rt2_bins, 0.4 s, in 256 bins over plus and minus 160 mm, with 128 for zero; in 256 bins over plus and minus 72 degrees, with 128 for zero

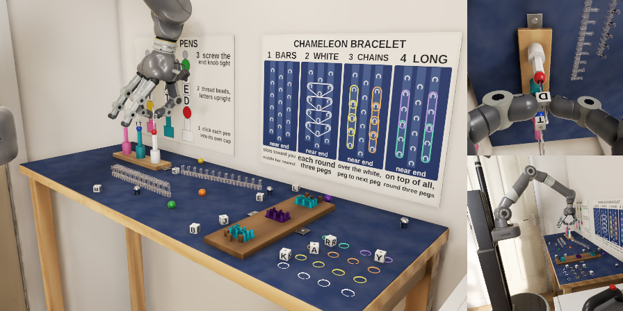R 628 129 140, -10 21 -97, -98 15 13, 9, tips 0 -19 158, 30 99 175, 0 14 160, -30 101 174. Base. Camera -156 -706 336, 78 57 -26, 59 -81 0

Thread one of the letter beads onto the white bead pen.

0 128 128 109 128 128 128 255 128 128 128 128 127 128 128 128 128 128 126 129 128 128 128
